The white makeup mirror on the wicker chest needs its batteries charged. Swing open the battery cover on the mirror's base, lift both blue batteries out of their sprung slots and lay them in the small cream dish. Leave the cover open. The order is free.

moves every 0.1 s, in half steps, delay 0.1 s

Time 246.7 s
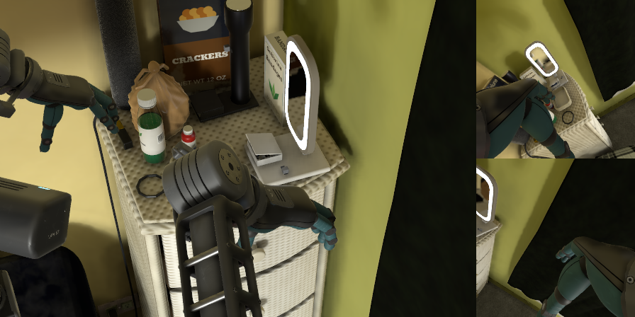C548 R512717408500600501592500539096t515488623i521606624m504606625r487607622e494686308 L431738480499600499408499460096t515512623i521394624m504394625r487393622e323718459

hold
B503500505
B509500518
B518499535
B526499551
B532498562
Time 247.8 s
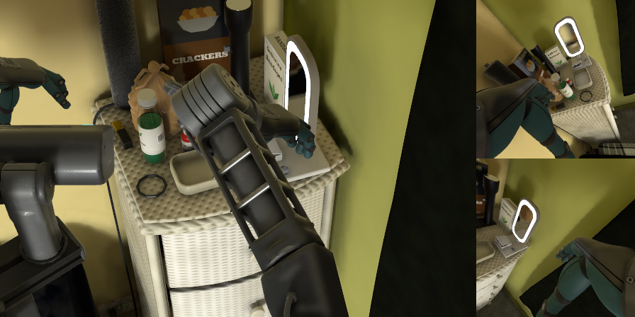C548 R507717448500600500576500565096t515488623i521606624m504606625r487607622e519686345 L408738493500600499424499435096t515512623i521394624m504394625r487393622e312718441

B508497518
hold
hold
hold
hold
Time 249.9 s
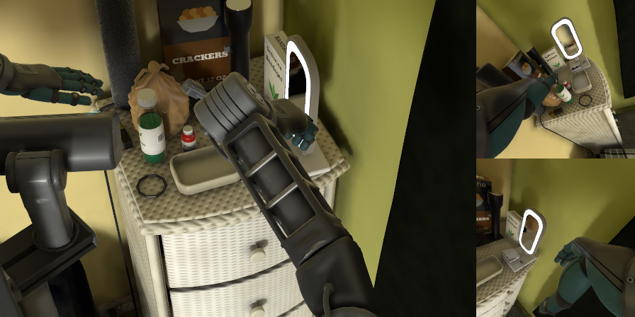C548 R511725458490598516577497564074t515502624i521591625m504592625r488593622e529692351 L418744493502600501420502440028t555396574i527358598m505347602r482355597e315719445

R538558532532510522500t500509500i500496500m500497500r500493500 L598538500503522495500i500499499
R539558530532510520500t500501500i500499500m500499500r500499500 L592542502503520495500
R539558530532510520500t500508500i500495500m500497500r500498500 L590548506504514495500
R536558531532510522500t500499500i500499500m500499500r500499500 L584556510504508495500
R538558532532510522500t500509500i500495500m500497500r500498500 L581562512503504495500
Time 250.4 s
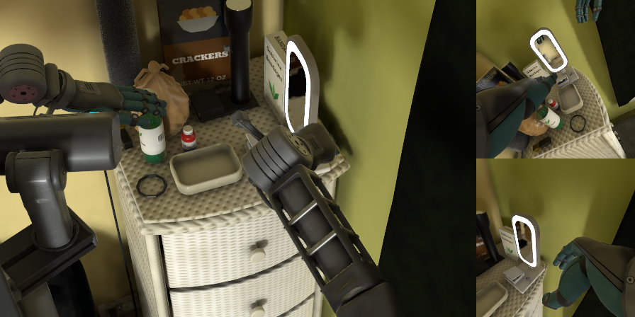C548 R520740468475586545583495556053t515514624i521581626m504583625r488583622e539705346 L443756494506600503411507455029t555396575i527356597m505346602r482355598e329727464

R536558531532510520500t500498500i500501500 L579564516
R538560532532512520500t500498500 L579566516
R535560533532510520500 L576566517502500496500
R537558533532510520500 L572564517
R537558533530510521500 L562562514e552534521
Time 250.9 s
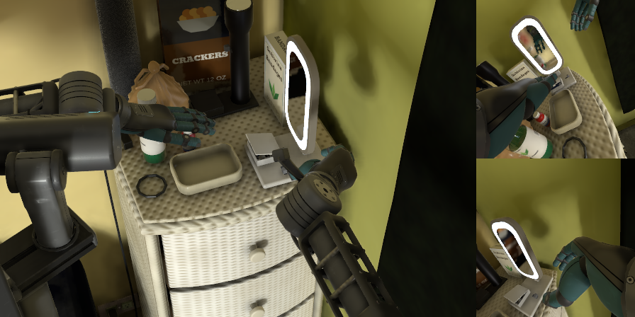C548 R529755477466564569588496547054t515513624i521582626m504582625r488582622e544723344 L463773498509600504411509456029t555396575i527356597m505347602r482355598e346739476

R534558534530510521500 L551560514
R526554539525508517500 L540558513
R516546545517506511500 L534560512501500498500
R506534556509504504500 L523542511
R499532562
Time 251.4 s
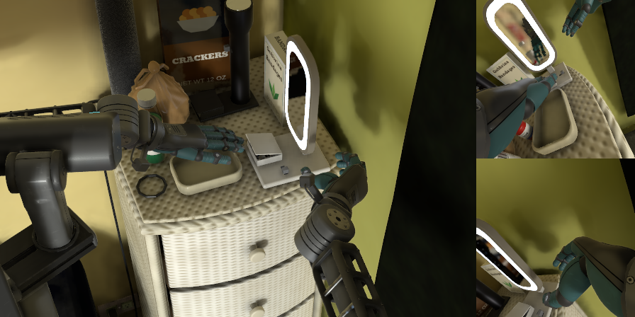C548 R536767488463543582591500541054t515512624i521582626m504582625r488582622e542742348 L475789502509599504411510456029t555396575i527356597m505347602r482355598e358748480

R496528563
R495528562 L500498500
R496520545
L500500500
hold
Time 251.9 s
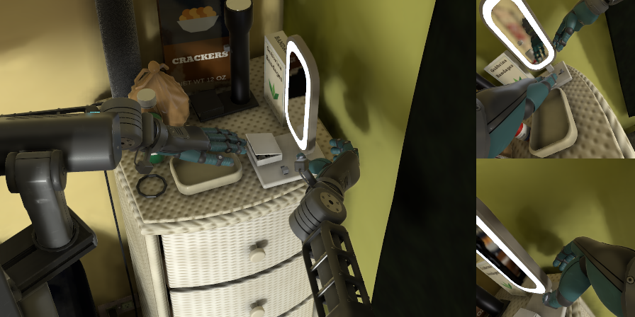C548 R535774502463543583591500540054t515512624i521582626m504582625r488582622e533747362 L476789502509599504411511456029t555396575i527356597m505347602r482355598e359749480

hold
R494508517 L500506500
R489516532 L501512498501498498500
R483520540 L501516498502498496500
R484520539 L502516496
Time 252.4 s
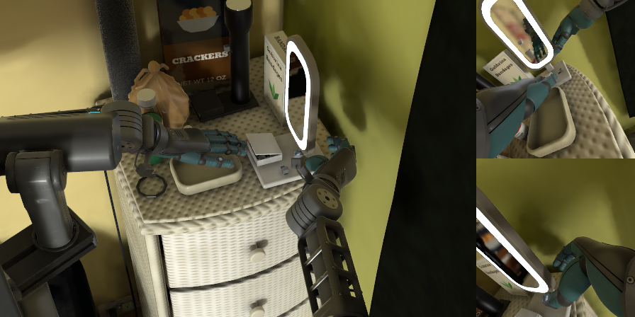C548 R534776507464543583592500540054t515512624i521582626m504582625r488582622e530747366 L476791502510599505411511455029t555396575i527356597m505347602r482355598e359749480

R484520539 L502516496502500496500
R485520540 L501514498
R485522540
R486520538
R491512522
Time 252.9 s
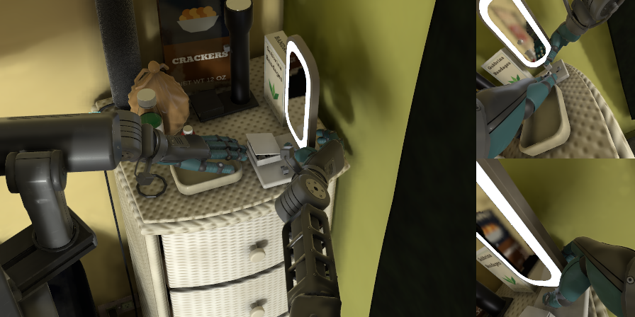C548 R530782517463543583591500540054t515512624i521582626m504582625r488582622e517749377 L476794501512599506412514455029t555396575i527356597m505347602r482355598e358750479

hold
hold
R500500500
Ri500495500m500495500r500495500
hold
Ri500495500m500495500r500495500
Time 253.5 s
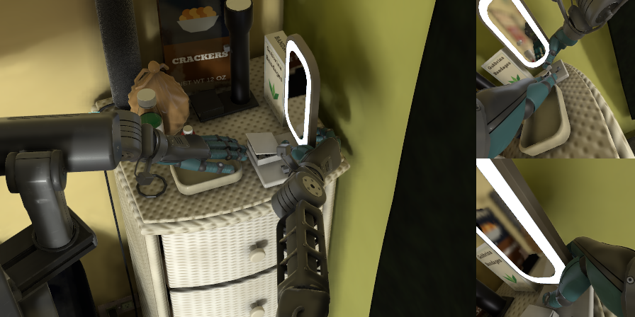C548 R529782519464543583592500540053t515512624i521581626m504581625r488581622e512749381 L476794501512599506412514455029t555396575i527356597m505347602r482355598e358750479

Ri500495500m500495500r500495500
Ri500495500m500495500r500495500
Ri500494500m500495500r500495500
Ri500494500m500495500r500495500
Ri500494500m500495500r500495500
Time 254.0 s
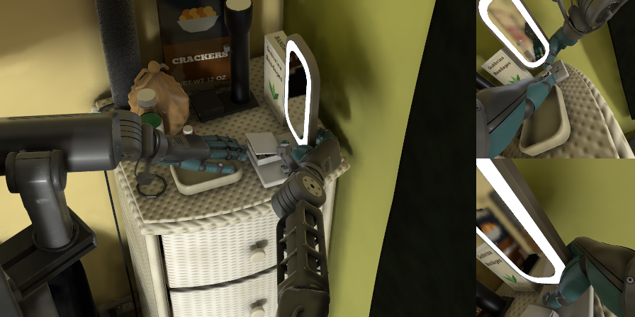C548 R529782519464543583592500540045t515512624i521572626m504572625r488573622e512749381 L476794501512599506412514455029t555396575i527356597m505347602r482355598e358750479

Ri500494500m500495500r500495500
Ri500499500m500495500r500495500
Rt500510499i500495498m500498499r500494500
Rt502527495i499486495m500494497
Rt503540488i499478492m500490495r500494498
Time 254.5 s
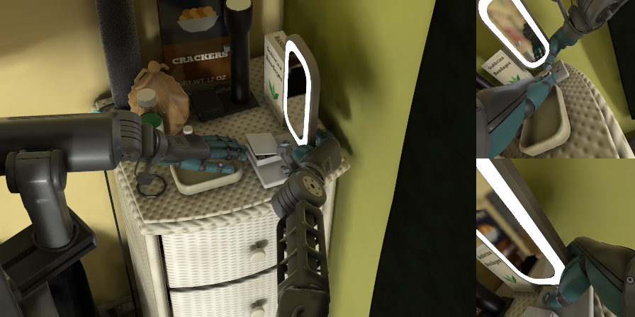C548 R529782519464543583592500540038t515514624i521567626m504567626r488566622e512749381 L476794502512599506412514455029t555396575i527356597m505347602r482355598e358750479

Rt503535488i499476491m500488495r501490497
Rt504535487i499473490m501485495r501490496
hold
Rt504536486
Rt503538484r500494498
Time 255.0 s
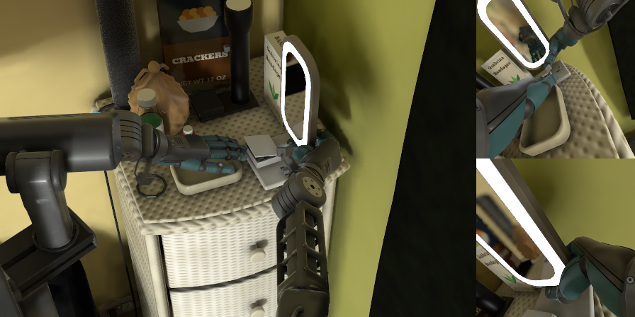C548 R529783519464543583592500540023t516523624i526561625m505562624r488561621e512749381 L476794501512599506412514455029t555396575i527356597m505347602r482355598e358750479

R502496501502500501500
R502496501
Rt503536486i493479490m499490495r501496499
R500498500t503531490i493481492m499491496 L502500501
R500504500t503526492i495483493m499492497r501497499 L504502500501500498500
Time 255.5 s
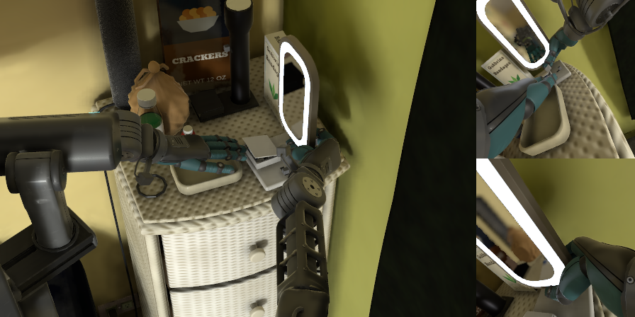C548 R529783519464542583592500540023t515523624i525561625m505562625r488561621e512749381 L476794501512599506412514455029t555396575i527356597m505347602r482355598e358750479

R498512499t504530490i498480492m500491496r500496499 L510504498503500495500
R496520498t504534487i499478490m501489495r500495499 L512504497503500495500
R495526497t505538485i498476489m501488495 L514500498503500495500
Rt504538485r501495498 L515492501503500495500
R495522497i494476489r501495499 L518484500503500495500
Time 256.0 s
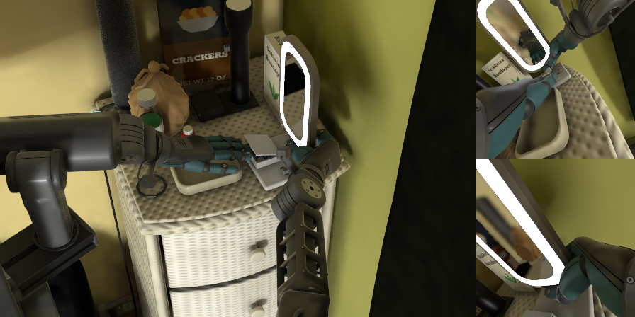C548 R529783519464542584592499540023t517523624i526561625m505561625r488560621e512751380 L479795502516598508412518456029t555396575i527356597m505347602r482355598e359752479

Ri493476488r500496499 L523476502
L528470507
Ri499477489 L534472512498500504500
L538476514497500505500
L538484514497500507500
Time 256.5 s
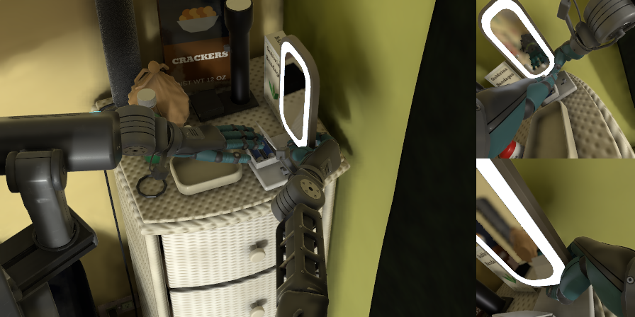C548 R529784519464541584592498540020t515525623i520560625m505560624r488559620e512751381 L486788503517598509412519456029t555396575i527356597m505347602r482355598e366753481

L531488513497500507500
L517490506497500507500
Rt506535486i494477489r500497500 L499492497497500507500
L476492486494500513500
L459490478492500516500
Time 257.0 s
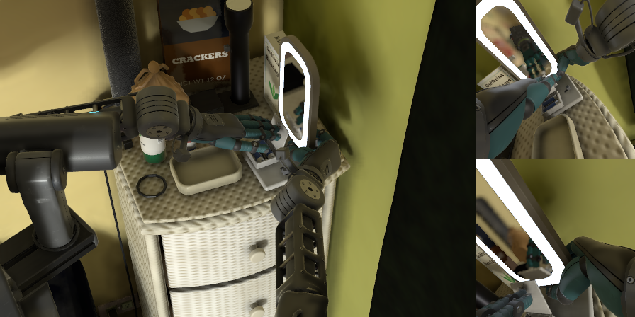C548 R529784519465542584592498539019t515525623i525559625m505560624r489559620e512751381 L492785506511599505411512455029t555396575i527356597m505347602r482355598e376753483

L468492483495500511500
L486498491
L497502496499500502500
L498502499
hold
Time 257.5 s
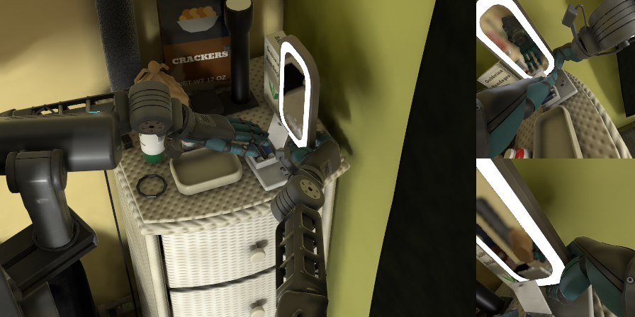C548 R529784519465542584592498539019t515525623i523559625m505560624r489559620e512751381 L486783503503600502411504455029t555396575i527356597m505347602r482355598e374751483

hold
hold
L497502496
hold
hold
Rt507535486 L498502499
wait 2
L496504500493500514500
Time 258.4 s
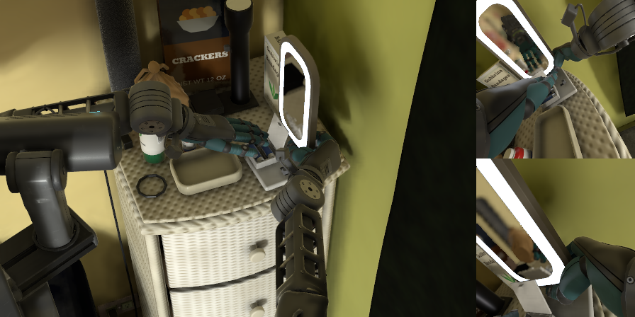C548 R529784519465542584592498540019t515525623i523559625m505560624r489559620e512751381 L486783502503600502411504455029t555396575i527356597m505347602r482355598e374751483

L494506499487502527500
L495506497485502531500e546486507
L495510497487502527500
L496516498492500516500
L498524499
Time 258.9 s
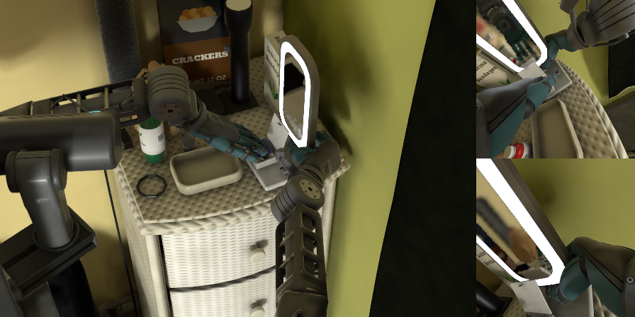C548 R529784519465542584592498540019t515525623i523559625m505560624r489559620e512751381 L484785502482598491412480457029t555396575i527356597m505347602r482355598e382749484

L500524500499500502500
L504520502
Rt508536485 L510514503
L512512503
L511512501
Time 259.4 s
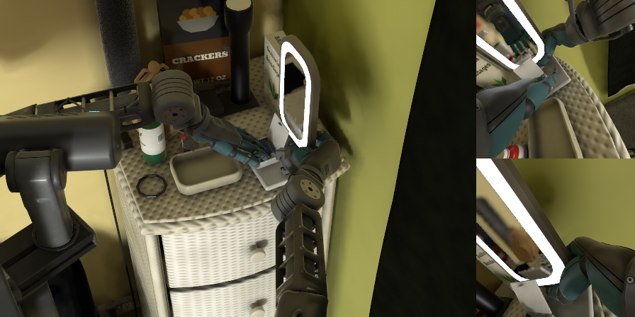C548 R529784519465542584592498539019t516526623i523560625m505560624r489559620e512751381 L486788503483598492412481457029t555396575i527357597m505348604r482355598e384750484

hold
Lm499497496
Lm499496495
Lm499495494
L503514495496500505500m499496495
Rt508535486i497475488m499489495 L506514492496500503500
